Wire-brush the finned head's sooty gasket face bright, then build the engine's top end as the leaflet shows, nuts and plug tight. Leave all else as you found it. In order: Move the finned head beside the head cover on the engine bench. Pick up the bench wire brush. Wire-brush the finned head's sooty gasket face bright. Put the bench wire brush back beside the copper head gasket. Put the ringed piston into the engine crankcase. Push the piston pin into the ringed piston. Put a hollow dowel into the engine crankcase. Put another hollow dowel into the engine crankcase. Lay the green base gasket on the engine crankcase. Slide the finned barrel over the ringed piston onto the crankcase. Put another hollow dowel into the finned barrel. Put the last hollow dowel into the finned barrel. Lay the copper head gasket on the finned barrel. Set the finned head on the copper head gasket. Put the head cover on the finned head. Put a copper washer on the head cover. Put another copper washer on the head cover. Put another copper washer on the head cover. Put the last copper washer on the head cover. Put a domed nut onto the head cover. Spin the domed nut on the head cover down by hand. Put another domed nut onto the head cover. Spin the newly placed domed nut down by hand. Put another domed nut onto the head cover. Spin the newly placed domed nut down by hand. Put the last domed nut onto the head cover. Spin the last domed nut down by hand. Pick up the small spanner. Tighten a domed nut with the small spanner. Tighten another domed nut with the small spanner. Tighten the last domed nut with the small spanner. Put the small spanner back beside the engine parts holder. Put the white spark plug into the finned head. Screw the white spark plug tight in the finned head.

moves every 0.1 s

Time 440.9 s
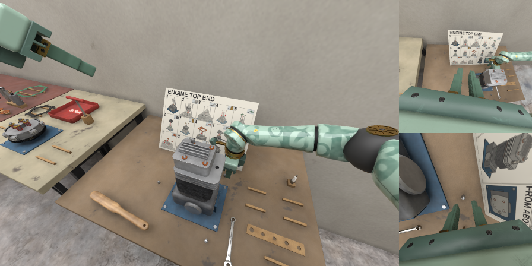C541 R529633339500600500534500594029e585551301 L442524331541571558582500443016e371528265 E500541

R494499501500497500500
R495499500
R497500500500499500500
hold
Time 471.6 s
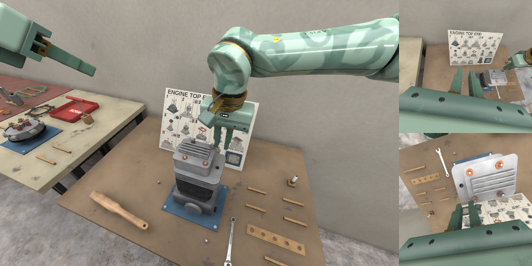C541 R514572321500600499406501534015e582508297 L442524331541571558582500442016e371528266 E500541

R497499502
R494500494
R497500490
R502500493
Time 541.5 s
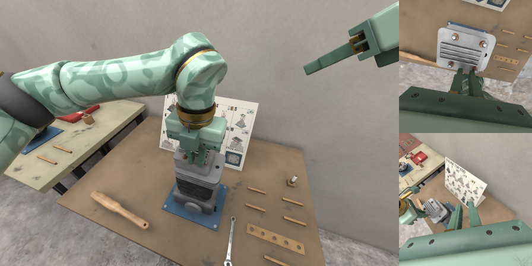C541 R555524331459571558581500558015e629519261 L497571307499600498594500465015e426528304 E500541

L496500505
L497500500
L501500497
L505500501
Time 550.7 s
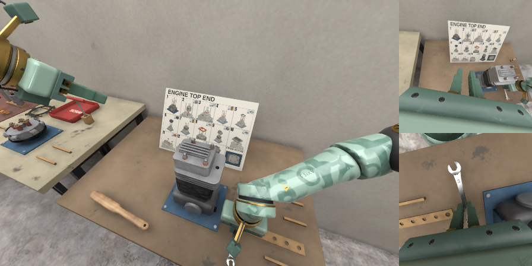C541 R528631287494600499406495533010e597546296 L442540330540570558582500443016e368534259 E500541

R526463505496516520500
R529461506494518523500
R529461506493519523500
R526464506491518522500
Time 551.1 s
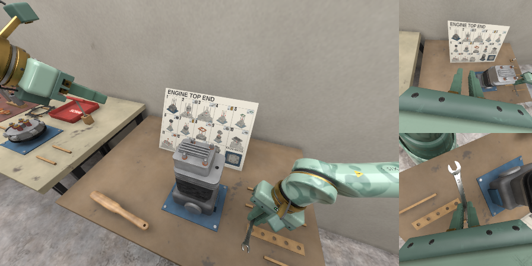C541 R539615290463593496423472557010e625542271 L442540330540570558582500443016e368534259 E500541

R522466506491516521500
R520467507490514520500
R520467507489514520500
R518466507488514521500
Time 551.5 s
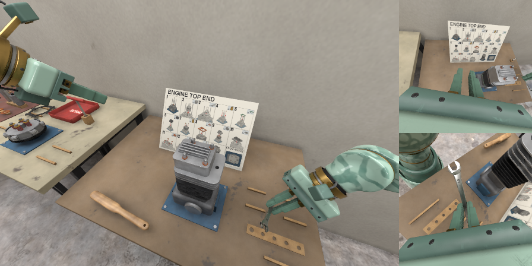C541 R548601293437578495448462576010e635540249 L442540330540570558582500443016e368534259 E500541

R517464507487513522500
R517460508484513525500
R516456510482513527500
R512451512480513530500
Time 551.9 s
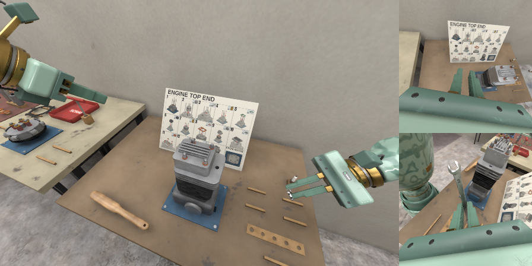C541 R555584296414551496477468592010e638540238 L442540330540570558582500443016e368534259 E500541

R507448513478512531500
R497447515478510532500
R486448516480507532500
R472454516483506529500
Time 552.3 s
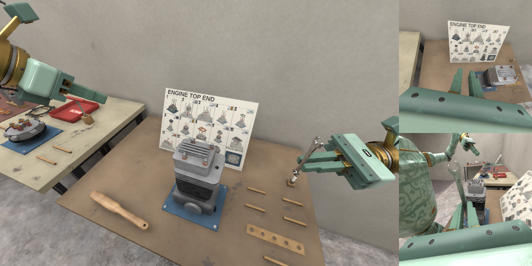C541 R554563303400509501500493600010e637540238 L442540330540570558582500443016e368534259 E500541

R459460516487505525500
R447468514490505519500e493502534
R440474513493505514500e489503541
R436482511495505509500e485504546
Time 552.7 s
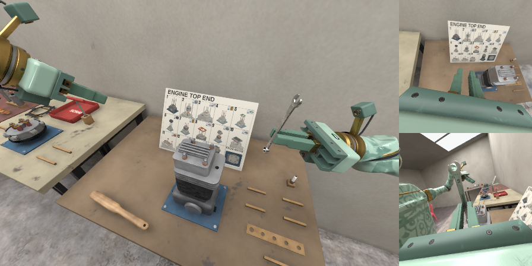C541 R534548309402482509507509599010e634541252 L442540330540570558582500443016e368534259 E500541

R435488509496505504500
R436493507496505499500
R438497504495504495500
R445501502494504491500
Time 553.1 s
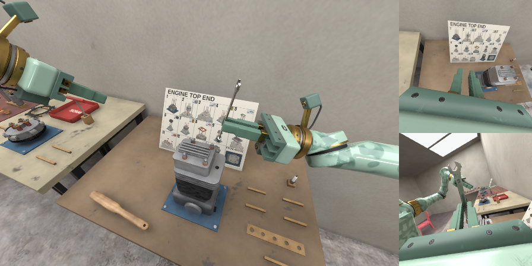C541 R508545312403482516513515598010e625546271 L442540330540570558582500443016e368534259 E500541

R454504501494504489500
R462506499493504487500
R468507498492504485500
R472509496490504482500e475494525
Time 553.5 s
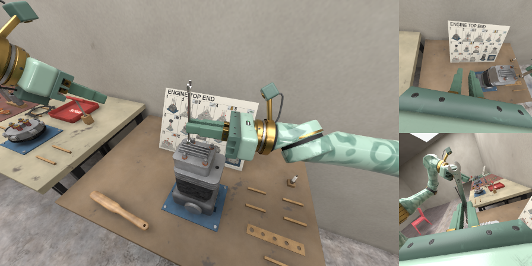C541 R491547312402502522522521595010e615550282 L442540330540570558582500443016e368534259 E500541

R476512494489504479500e476480525
R483514492486505475500e475462524
R491516490484506471500e475448521
R500516489484507470500
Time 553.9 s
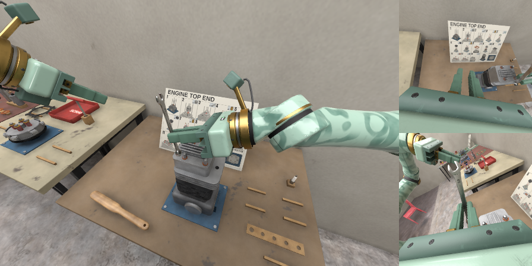C541 R484553310409534524534528590010e604537292 L442540330540570558582500443016e368534259 E500541

R508516488484508470500
R514515487484509471500
R519514486484509471500
R524513485484510471500
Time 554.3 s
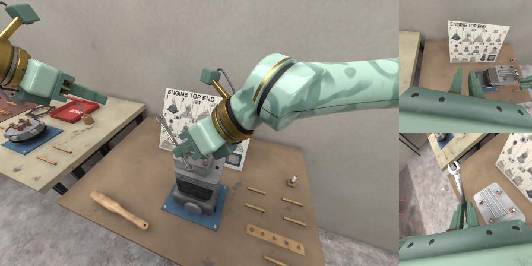C541 R489560304439577519559527576010e595515294 L442541330540570558582500443016e368534259 E500541

R528512485485511470500
R529511485486511472500
R528509486488510475500
R525507489491508479500
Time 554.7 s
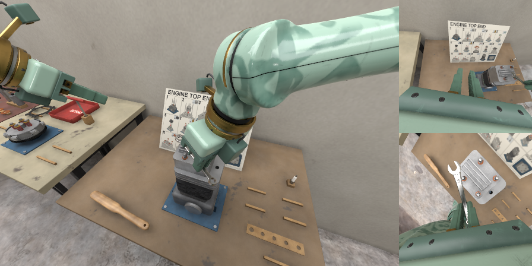C541 R501565298477597508578513562010e585500292 L442541330540570558582500443016e368534259 E500541

R520505491493507484500
R515504493495505488500
R511502495497503491500
R507501497498502495500
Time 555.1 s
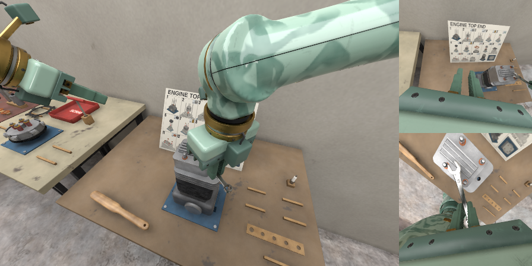C541 R507566296495600502583503555010e580495290 L442541330540570558582500443016e368534259 E500541

R504501498499502497500
R502501498499501498500
Re498496498
hold
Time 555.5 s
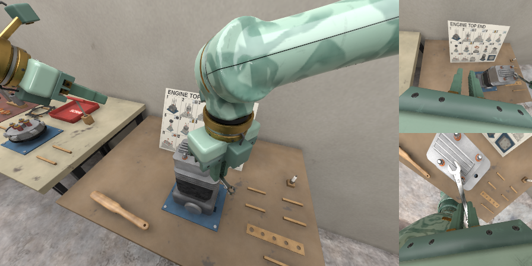C541 R509567295500600500584500554010e579494290 L442541330540570558582500443016e368534259 E500541

hold
hold
hold
hold
R506500495
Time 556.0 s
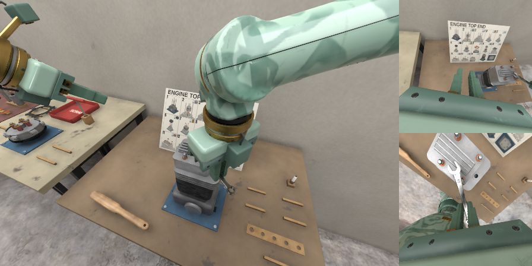C541 R509567295500600500584500554010e579493289 L442540330540570558582500443016e368534259 E500541

R512502491
R515503488
R514503487
R513502487
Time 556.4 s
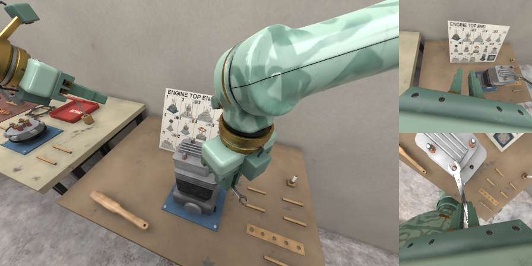C541 R515568290500600500584500554010e584494288 L442540330540570558582500443016e368534259 E500541

R512503488
R508505492
R503506497
R499507500
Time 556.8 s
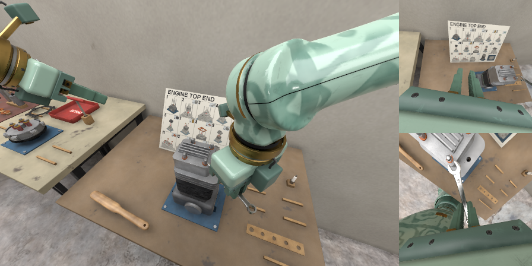C541 R518570287500600500584500554010e587494287 L442540330540570558582500443016e368534259 E500541

R498507501
R499505501
R500503500
R500502500
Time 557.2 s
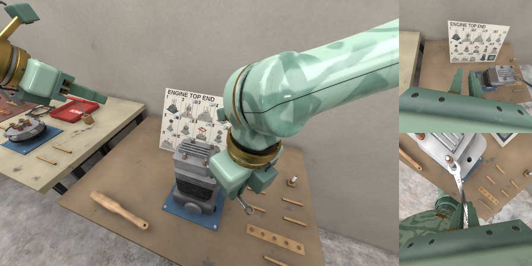C541 R517572288500600500584500554010e586496288 L442540330540570558582500443016e368534259 E500541

hold
hold
hold
R499499499500501500500
R497499498500503500500
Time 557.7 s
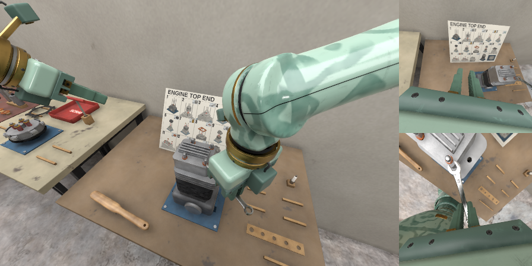C541 R517572288500600500585500553010e586496288 L442540330540570558582500443016e368534259 E500541

R495499498500504500500
R495499498500505500500
R496500499
R497500501
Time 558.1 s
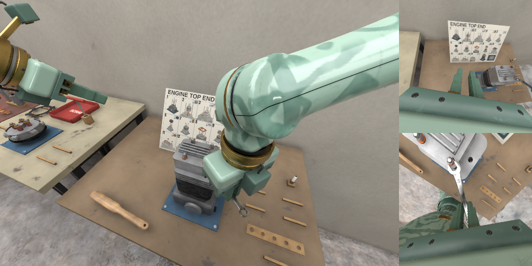C541 R515572287500600500588500548010e584495289 L442540330540570558582500443016e368534259 E500541

R497499502
R496499503
R496499503
R497500504
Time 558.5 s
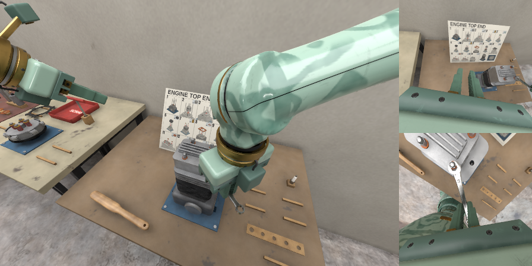C541 R514572289500600500588500548010e582495289 L442540330540570558582500443016e368534259 E500541

R498500503
hold
R499499500
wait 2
R495499498501507500500e493491496
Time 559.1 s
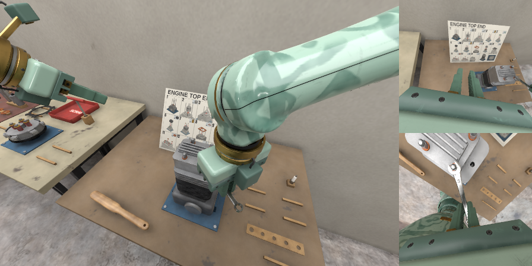C541 R513572289500600500588500548010e582495290 L442540330540570558582500443016e368534259 E500541

R491499495501515501500
R486499494501521501500
R484499495501523501500
R483499496500524501500
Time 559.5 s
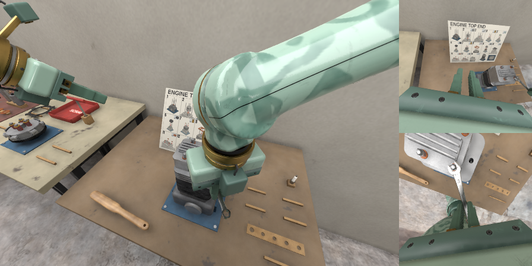C541 R509572287500600500596499527010e575489288 L442540330540570558582500443016e368534259 E500541

R482499497500524501500
R481499499500525501500e475486492
R481500500501524501500
R482500502501524501500
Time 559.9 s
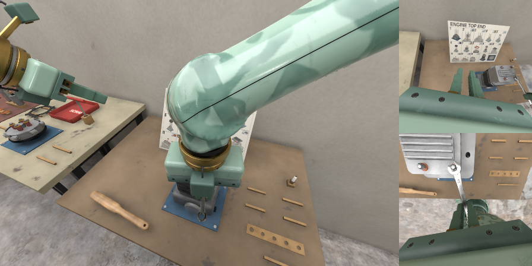C541 R500572287501600500599499486010e564484285 L442540330540570559582500443016e368534259 E500541

R482499503500524501500e481497497
R482499505500524501500e484501501
R483499507500524502500e486505504
R483499508501524502500e488505505
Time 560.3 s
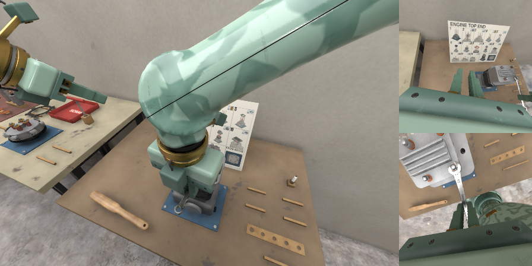C541 R493572289501600500587499451010e557484284 L442540330540570558582500443016e368534259 E500541

R484499509501524501500e488506505
R485499511500524501500e489507505
R486499512500524502500e492507505
R487499513500524502500e492507505
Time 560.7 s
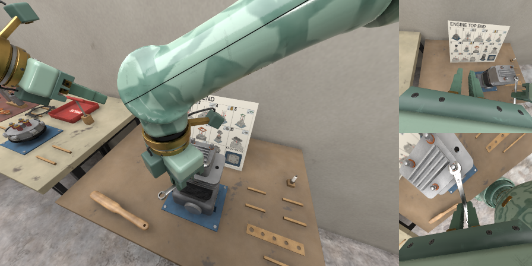C541 R487572293501600500564499423010e552486286 L442540330540570558582500443016e368534259 E500541

R488499514500524502500e493508506
R489500516501525502500e495508506
R491500517501525501500e494510507
R492499517500525501500e497512509
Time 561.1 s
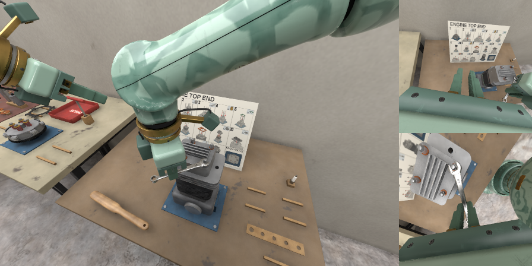C541 R483572300501600500533499405010e548489288 L442540330540570558582500443016e368534259 E500541

R494499517500523502500e500512509
R496499511501515502500e501508506
hold
hold
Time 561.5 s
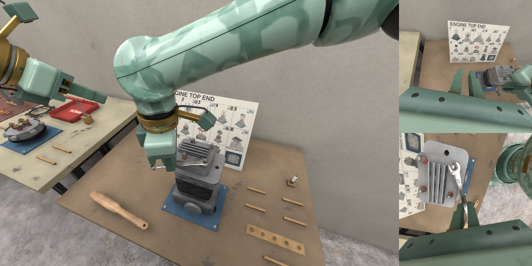C541 R482572304501600500511500401010e548492291 L442540330540570558582500443016e367534259 E500541

hold
R498500497501494501500
R498500494501489502500
R499500494500490501500
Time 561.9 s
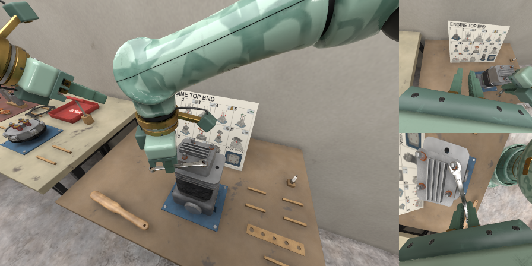C541 R482572303500600500517500402010e549493291 L442540330540570558582500443016e368534259 E500541

R498500497
R494500497
R492500494501496500500
R497500486501485500500
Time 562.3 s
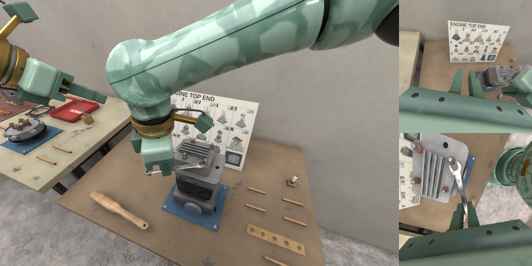C541 R480572301499600500522500402010e548493291 L442540330540570558582500443016e368534259 E500541

R504500477500473500500
R511499474500468500500
R516499476500468499500
R519500479500469499500e518505505
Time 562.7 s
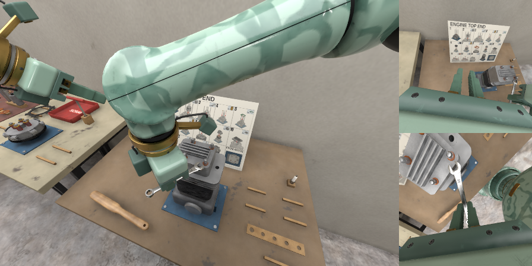C541 R483572291499600500560501420010e553495293 L442540330540570558582500443016e368534259 E500541

R520500481500469499500e519506505
R522500483500469499500e521507505
R525500486500469499500
R526500490500469499500
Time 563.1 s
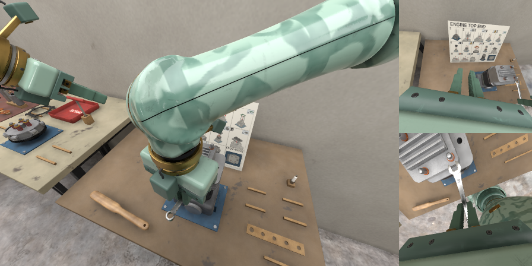C541 R491572285499600500586501450010e562499296 L442540330540570558582500443016e368534259 E500541

R526500492500469499500
R527500495500469499500
R528499498500469498500
R528499502500469498500
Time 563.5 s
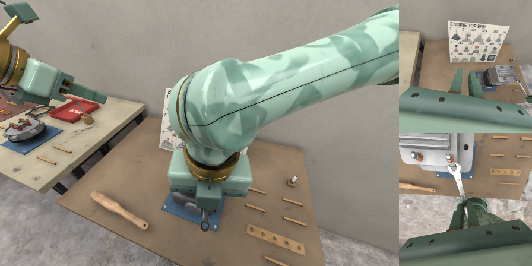C541 R504572283499600500600501499010e574505298 L442540330540570558582500443016e368534259 E500541

R527500505500469499500
R526500508500469499500
R525500510500469499500
R521499513500471499500
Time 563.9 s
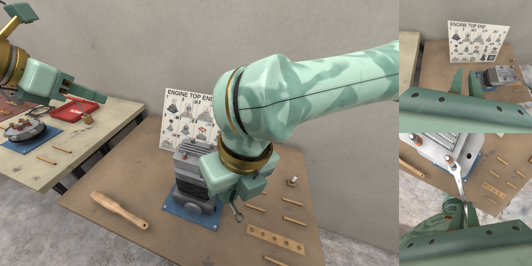C541 R515572286499600499590501544010e586514297 L442540330540570558582500443016e368534259 E500541

R516499514501474499500
R511499511501482499500
R506500506500490499500
R502499503500496500500
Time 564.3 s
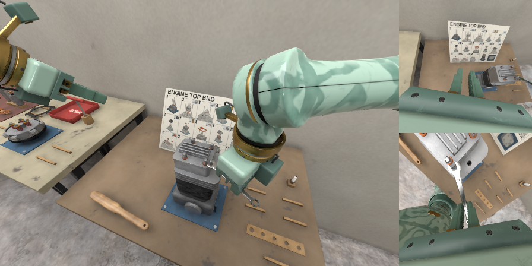C541 R520572291500600499575500567010e592519297 L442540330540570558582500443016e368534259 E500541

hold
hold
R500500499
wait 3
R499499499501499499500
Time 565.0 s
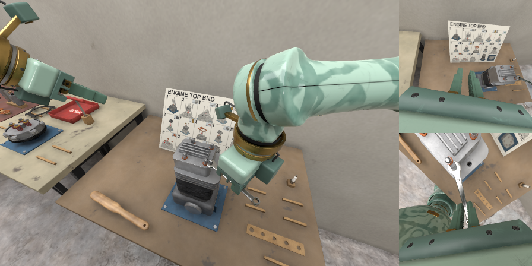C541 R520572291500600499574501567010e592519297 L442540330540570558582500443016e368534259 E500541

R498499498
R497499499
R497500500
R497500502
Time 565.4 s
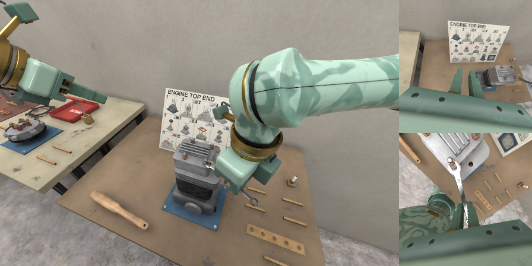C541 R519572291501600500574499568010e590518297 L442540330540570558582500443016e368534259 E500541

R496500502
R495499503
R496499502
R501500499
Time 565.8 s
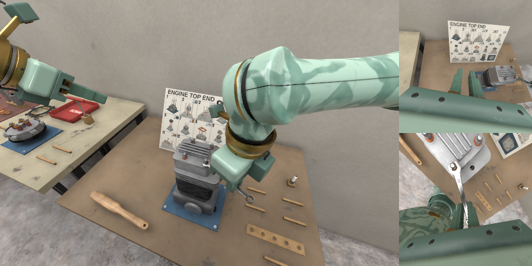C541 R517572292501600500573499568010e589519298 L442540330540570558582500443016e368534259 E500541

R503500497
hold
hold
hold
hold
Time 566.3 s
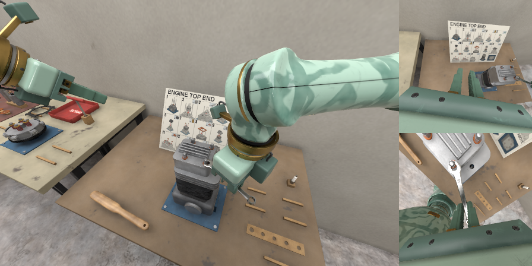C541 R518572291501600500574499568010e590519298 L442540330540570558582500443016e368534259 E500541

R496499496500506501500
R492498493499514501500
R487499491499520501500
R484499490500524501500
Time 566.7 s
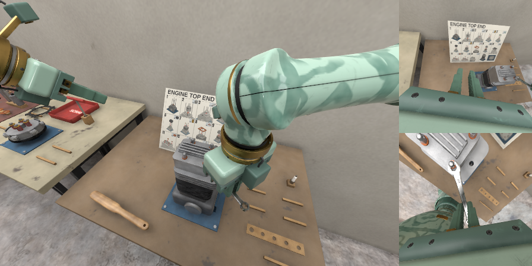C541 R515572289500600500586500550010e587516298 L442540330540570558582500443016e367534259 E500541

R481500490500526502500
R480500491500527502500
R479499493500527502500
R478499495500527502500
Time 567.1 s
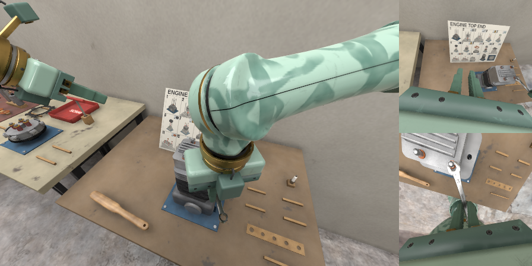C541 R507572285500600500599500515010e578509298 L442540330540570558582500443016e368534259 E500541

R478499498500527502500
R477499499500527502500
R478499502500527501500
R478499504500527501500
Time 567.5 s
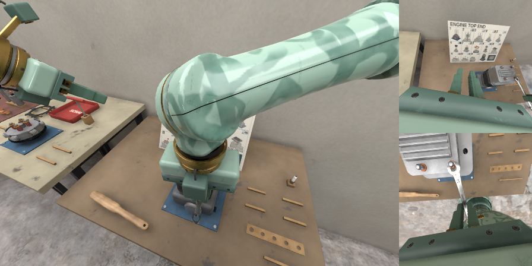C541 R499572286501600500597499477010e569503297 L442540330540570558582500443016e368534259 E500541

R478499506500527502500
R479499508501527502500
R480499510501527502500
R480499512501527502500
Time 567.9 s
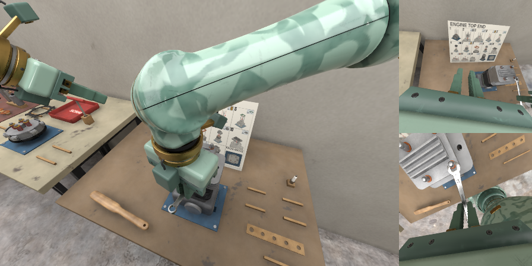C541 R491572289500600500582499442010e561498296 L442540330540570559582500443016e368534259 E500541

R482499514501527502500
R484499514501526502500
R489499510501517501500
hold
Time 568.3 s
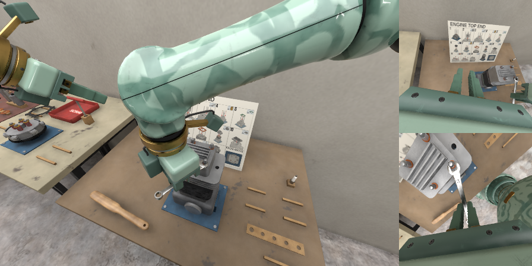C541 R486572293500600500563499422010e555496294 L442540330540570558582500443016e368534259 E500541

R497499502501502501500
hold
hold
R497499503501503501500
R496499504501505501500
